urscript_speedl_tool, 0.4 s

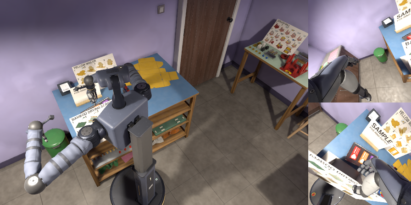R -474 1280 1165, 28 87 -41, -49 50 71, 45, tips 15 16 124, 21 77 126, 3 77 125, -12 77 122, -27 79 110. L -717 1174 788, 0 100 0, 78 0 -63, 96, tips 15 12 123, 21 -106 124, 4 -106 125, -13 -107 122, -28 -104 102. Base. Camera 2397, 0 74 67, 100 0 0

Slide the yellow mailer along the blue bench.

speedl(in_tool([0.001, -0.011, -0.021, 0.00, 0.00, 0.00]), a=5) # right
rq_move(135) # right
set_thumb([0.000, 0.000, 0.000]) # right
set_index([0.000, 0.000, 0.000]) # right
set_middle([0.000, 0.000, 0.000]) # right
set_ring([0.000, 0.000, 0.000]) # right
set_little([0.000, 0.000, 0.000]) # right
speedl(in_tool([0.027, -0.007, 0.000, 0.00, 0.00, 0.03]), a=5) # left
rq_move(0) # left
set_thumb([0.000, 0.000, 0.000]) # left
set_index([0.000, 0.000, 0.000]) # left
set_middle([0.000, 0.000, 0.000]) # left
set_ring([0.000, 0.000, 0.000]) # left
set_little([0.000, 0.000, 0.000]) # left
set_base([0.000, 0.000, 0.000])
